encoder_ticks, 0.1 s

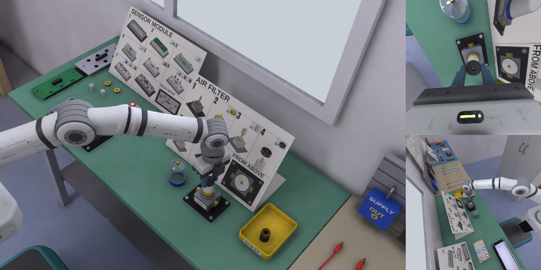R joints 37 61 47 0 73 60, 645 -435 130, 0 1 -100, 99 -12 -1, 35. Torso joints 547. Camera 16 -963 1266, 49 45 -75, 71 -70 5
2466,2740,2580,2052,2878,2729,35,547

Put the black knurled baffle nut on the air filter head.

2464,2741,2582,2048,2874,3074,1,547
